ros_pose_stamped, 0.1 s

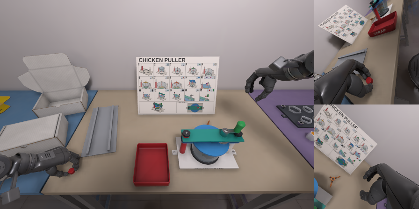R 518 -324 244, 5 1 -100, 98 17 5, 34, tips 15 22 124, 24 71 125, 7 72 126, -10 40 66, -21 39 59. L 275 361 17, 4 -3 -100, -76 64 -5, 19, tips 15 -30 124, 23 -63 125, 6 -63 125, -10 -40 66, -22 -39 60. Base. Camera 84 7 546, 75 6 -66, 8 -100 0
right_pose: {position: {x: 0.5178, y: -0.3239, z: 0.2441}, orientation: {x: 0.644, y: 0.764, z: 0.020, w: 0.017}}
right_gripper: {position: 0.0340}
right_thumb: {thumb_x: 0.0149, thumb_y: 0.0224, thumb_z: 0.1241}
right_index: {index_x: 0.0238, index_y: 0.0710, index_z: 0.1254}
right_middle: {middle_x: 0.0068, middle_y: 0.0718, middle_z: 0.1256}
right_ring: {ring_x: -0.0098, ring_y: 0.0399, ring_z: 0.0661}
right_little: {little_x: -0.0210, little_y: 0.0393, little_z: 0.0592}
left_pose: {position: {x: 0.2746, y: 0.3606, z: 0.0168}, orientation: {x: -0.422, y: 0.906, z: -0.022, w: 0.012}}
left_gripper: {position: 0.0186}
left_thumb: {thumb_x: 0.0154, thumb_y: -0.0296, thumb_z: 0.1244}
left_index: {index_x: 0.0235, index_y: -0.0635, index_z: 0.1253}
left_middle: {middle_x: 0.0060, middle_y: -0.0629, middle_z: 0.1250}
left_ring: {ring_x: -0.0098, ring_y: -0.0401, ring_z: 0.0659}
left_little: {little_x: -0.0217, little_y: -0.0389, little_z: 0.0599}
base: {forward: 0.0000, left: 0.0000, turn_left: 0.000}

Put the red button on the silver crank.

right_pose: {position: {x: 0.5179, y: -0.3239, z: 0.2440}, orientation: {x: 0.644, y: 0.764, z: 0.020, w: 0.017}}
right_gripper: {position: 0.0341}
right_thumb: {thumb_x: 0.0147, thumb_y: 0.0224, thumb_z: 0.1241}
right_index: {index_x: 0.0238, index_y: 0.0703, index_z: 0.1254}
right_middle: {middle_x: 0.0069, middle_y: 0.0721, middle_z: 0.1256}
right_ring: {ring_x: -0.0099, ring_y: 0.0398, ring_z: 0.0661}
right_little: {little_x: -0.0207, little_y: 0.0393, little_z: 0.0592}
left_pose: {position: {x: 0.2747, y: 0.3607, z: 0.0168}, orientation: {x: -0.422, y: 0.906, z: -0.022, w: 0.012}}
left_gripper: {position: 0.0155}
left_thumb: {thumb_x: 0.0154, thumb_y: -0.0306, thumb_z: 0.1244}
left_index: {index_x: 0.0235, index_y: -0.0625, index_z: 0.1253}
left_middle: {middle_x: 0.0070, middle_y: -0.0629, middle_z: 0.1250}
left_ring: {ring_x: -0.0099, ring_y: -0.0402, ring_z: 0.0660}
left_little: {little_x: -0.0215, little_y: -0.0389, little_z: 0.0599}
